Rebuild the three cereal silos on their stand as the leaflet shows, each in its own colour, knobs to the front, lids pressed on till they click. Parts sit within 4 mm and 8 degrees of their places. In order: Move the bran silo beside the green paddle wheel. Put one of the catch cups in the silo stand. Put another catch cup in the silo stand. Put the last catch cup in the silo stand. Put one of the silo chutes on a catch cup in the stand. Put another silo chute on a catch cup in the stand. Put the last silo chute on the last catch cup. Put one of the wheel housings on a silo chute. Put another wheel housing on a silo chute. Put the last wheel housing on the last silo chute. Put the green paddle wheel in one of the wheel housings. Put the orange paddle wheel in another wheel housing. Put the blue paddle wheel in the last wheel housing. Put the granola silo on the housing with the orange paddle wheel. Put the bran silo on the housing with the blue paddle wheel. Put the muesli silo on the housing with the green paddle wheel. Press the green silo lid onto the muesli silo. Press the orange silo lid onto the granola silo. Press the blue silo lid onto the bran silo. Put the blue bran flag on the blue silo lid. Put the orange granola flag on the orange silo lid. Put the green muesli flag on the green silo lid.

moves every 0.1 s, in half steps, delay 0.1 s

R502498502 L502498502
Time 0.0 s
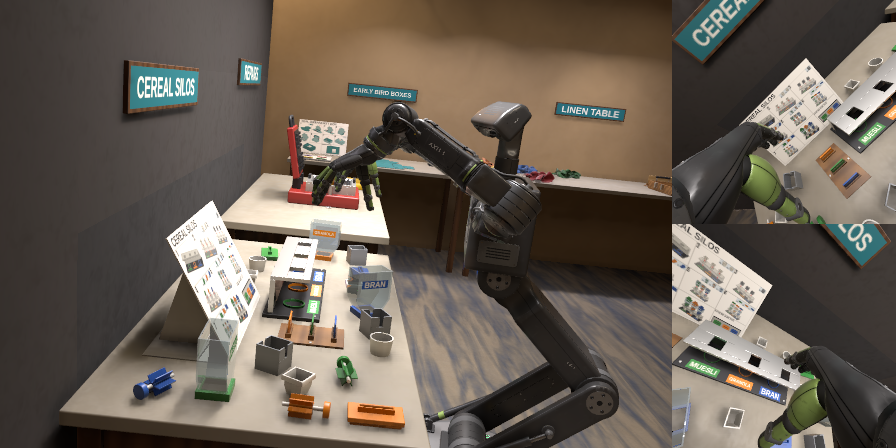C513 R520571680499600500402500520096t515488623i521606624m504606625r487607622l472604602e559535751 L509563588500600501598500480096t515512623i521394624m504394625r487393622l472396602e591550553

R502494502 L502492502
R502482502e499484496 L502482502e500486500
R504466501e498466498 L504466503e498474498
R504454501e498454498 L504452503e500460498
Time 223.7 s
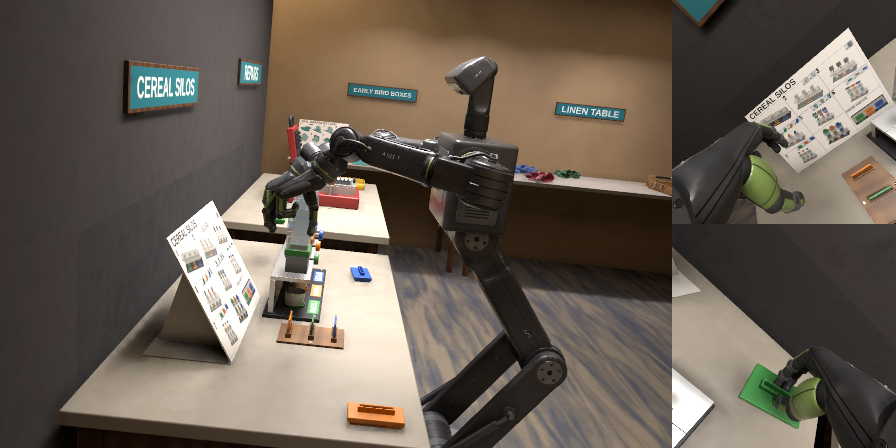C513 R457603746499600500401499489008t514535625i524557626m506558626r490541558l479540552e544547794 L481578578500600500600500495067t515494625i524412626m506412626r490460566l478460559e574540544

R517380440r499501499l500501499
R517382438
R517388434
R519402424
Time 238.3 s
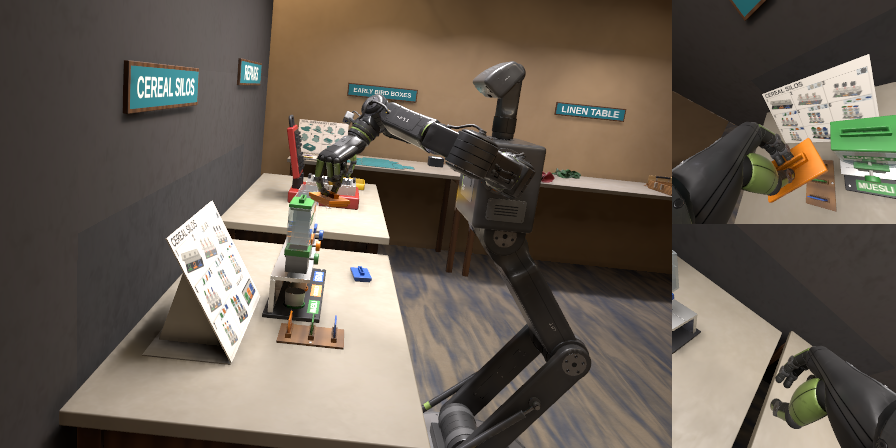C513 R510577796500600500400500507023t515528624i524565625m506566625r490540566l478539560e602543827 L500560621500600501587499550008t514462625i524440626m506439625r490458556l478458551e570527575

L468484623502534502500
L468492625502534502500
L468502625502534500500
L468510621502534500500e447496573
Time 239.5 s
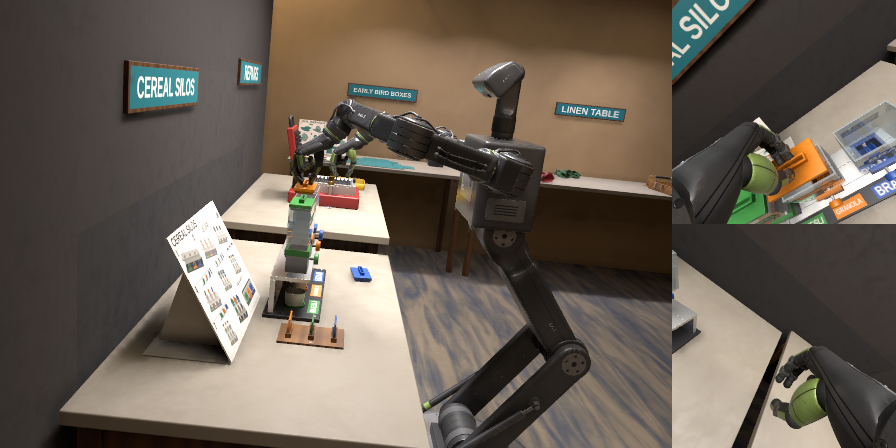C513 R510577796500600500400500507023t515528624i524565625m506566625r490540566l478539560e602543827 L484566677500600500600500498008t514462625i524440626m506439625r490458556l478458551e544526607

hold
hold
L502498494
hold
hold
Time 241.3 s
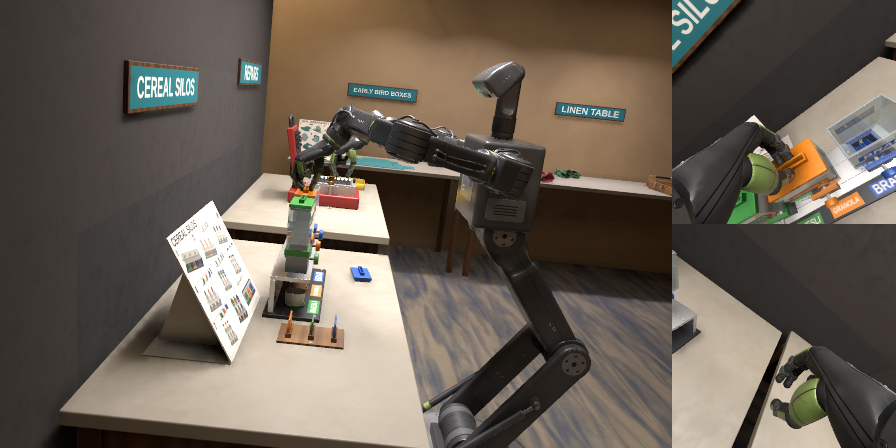C513 R509577796500600500400500507023t515528624i524565625m506566625r490540566l478539560e602543827 L484571679501600499600499498008t515462625i524440626m506439625r490457556l478458551e543528608

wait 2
L502504498
L502510498e500500500
L502514496e500500500
L502520496
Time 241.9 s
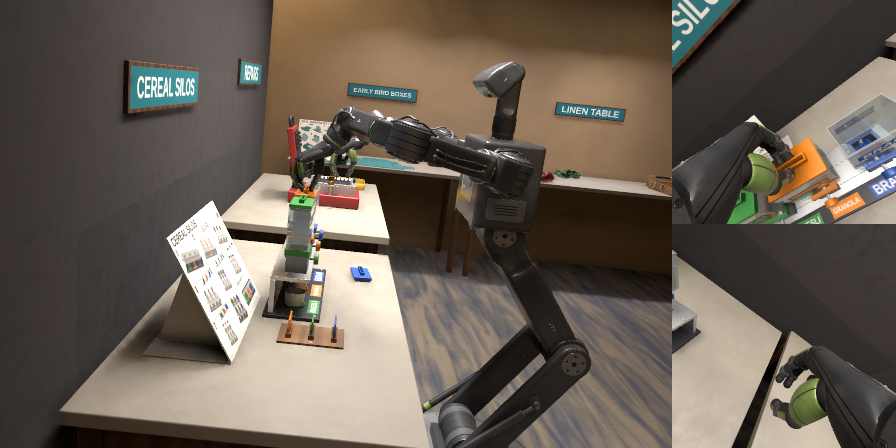C513 R510577796500600500400500507023t515528624i524565625m506566625r490540566l478539560e602543827 L485571679501600500600499498008t515462625i524440625m506439625r490457556l478458551e543528608

hold
hold
hold
hold
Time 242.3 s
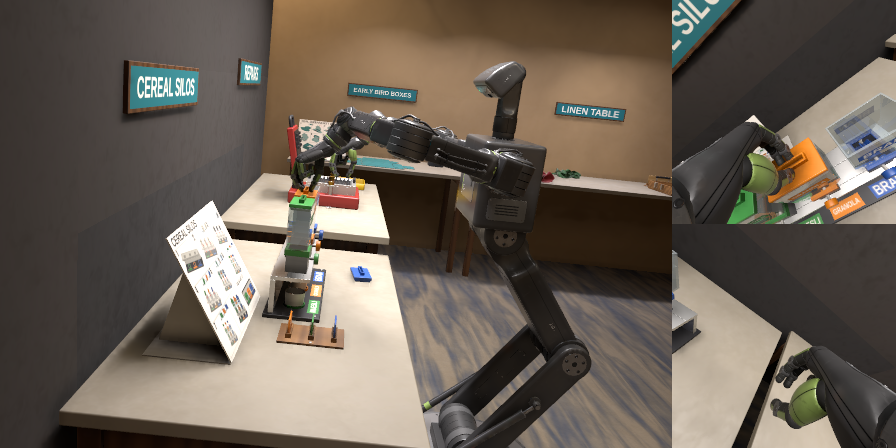C513 R510577796500600500400500507023t515528624i524565625m506566625r490540566l478539560e602543827 L485571679500600500600500498008t515462625i524440625m506439625r490457556l478458551e543528608

L502510498500498498500t501489496i499505498m500505498
L502502498502498500500t500499500i500501500m500501500
L502500498t500502500i500498500m500498500
L502498498t500504500i500496500m500496500
L504490498t500510500i500493500m500492500r500501502l500501501
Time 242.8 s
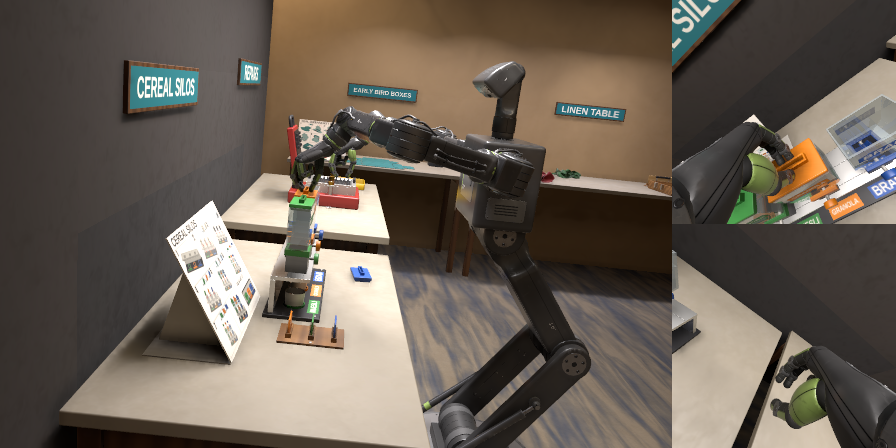C513 R509577796500600500400500507023t515528624i524565625m506566625r490540566l478539560e602543827 L484571679501600501600499499010t515464625i524439626m506438625r490457556l478458551e543528608

L506474502498500500500t500510499i500495500m500495500r500500504l500501504
L516450514t500506500i500499500m500499500r500501504l500501503
L529438529496498498500t500501500m500502500l501501505
L549454551492494494500r500503504
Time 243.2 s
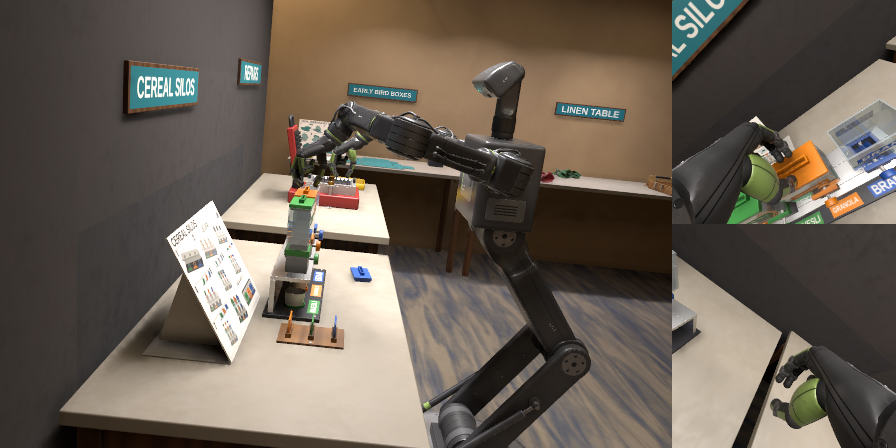C513 R509577796500600500400500508023t515528624i524565625m506566625r490540566l478539560e602543827 L486566680501600500600499499026t515473624i524433625m506432625r490458560l478460554e543525609

L567482571488492494500r500502504l501501504e489464572
L577522581490492496500r500501504l500500502e487478576
L577554579492494496500
L573578571494496498500l500500501
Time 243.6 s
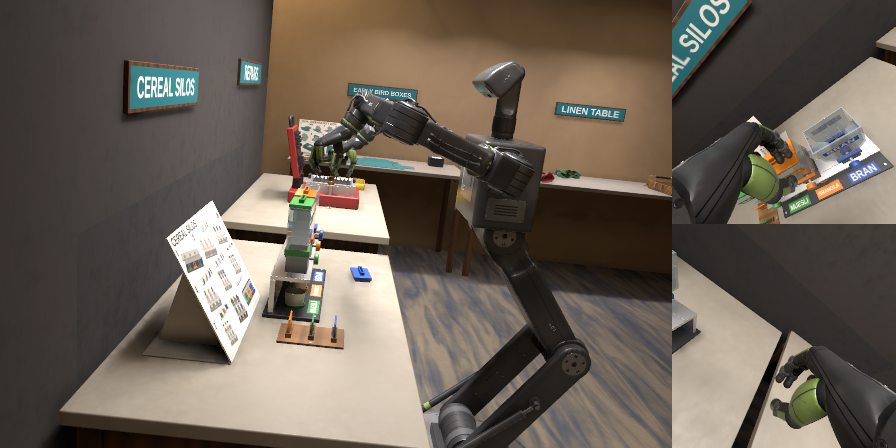C513 R510577796500600500400500507023t515528624i524565625m506566625r490540566l478539560e602543827 L499563694504600493600496505024t515473625i524434625m506434625r490460564l479461559e541518623

L565590563498496500500
L559598557r500500501
L557604551502498502500e487548562
L555608549504498502500e491552564
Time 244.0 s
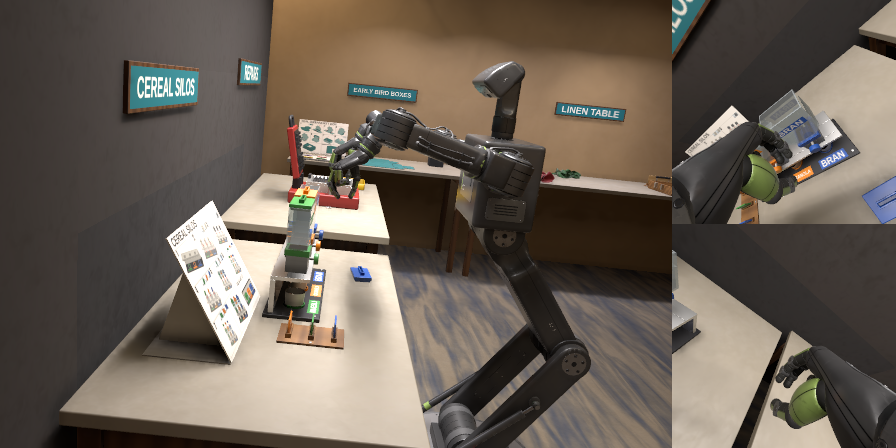C513 R509577796500600500400500507023t515528624i524565625m506566625r490540566l478539560e602543827 L513582709505599490600496508024t515473625i524434625m506434625r490460566l478461560e537525638

L553608549506498502500e491580556
L551610547508498502500e493618550
L549610545508498504500e505644540
L547604541508498504500e521656534
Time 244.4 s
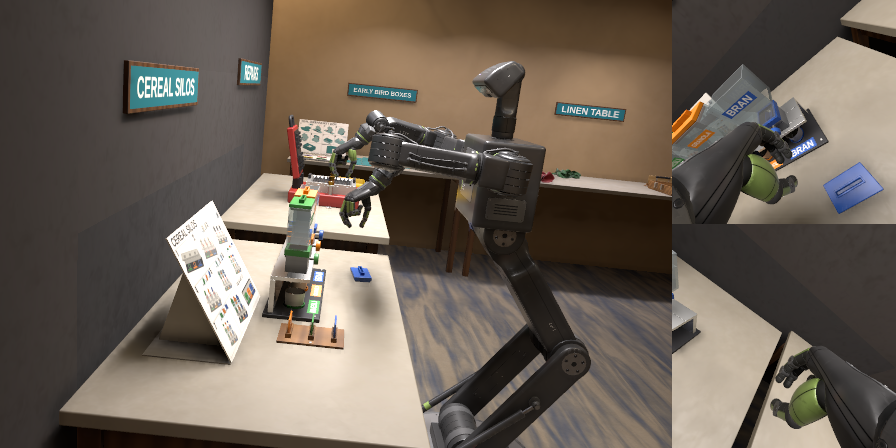C513 R510577796500600500400500508023t515528624i524565625m506566625r490540566l478539560e602543827 L523607720503600494600498509024t515473625i524434625m506434625r490460566l478461560e535543650

L543594537510498504500e534646525
L532572525e534608517
L520546514504500502500e526568510
L508520506e514532504
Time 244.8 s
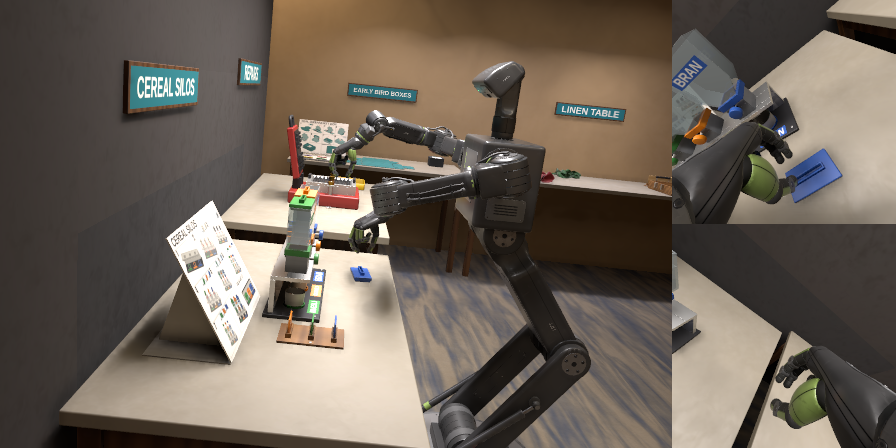C513 R509577796500600500400500507023t515528624i524565625m506566625r490540566l478539560e602543827 L532627729501600499600499510024t515473625i524434625m506434625r490460566l478461560e541573656

hold
hold
L502500496
hold
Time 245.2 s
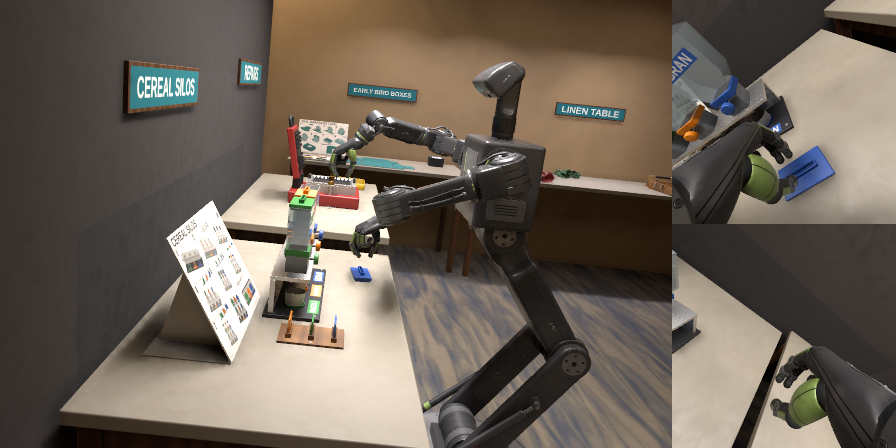C513 R509577796500600500400500507023t515528624i524565625m506566625r490540566l478539560e602543827 L533630730500600500600500510024t515473625i524434625m506434625r490460566l478461560e543577656

hold
L500514498t501496499i499502499m500501499e510520502
L498532496t501492498i499504499m500503499r500499498l500500498e518540496
L496546494500500502500t500497500i500501500m500501500r500499500l501500500e528554494
